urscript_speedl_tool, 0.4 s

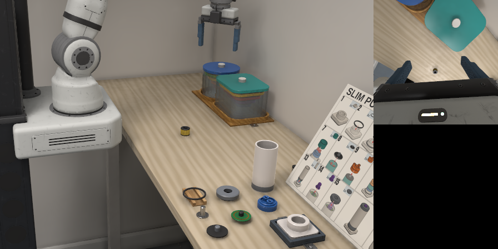R 116 418 1689, 0 100 0, 91 0 -42, 110. Base. Camera 671, 1 38 92, 100 -4 0

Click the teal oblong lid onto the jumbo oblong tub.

halt
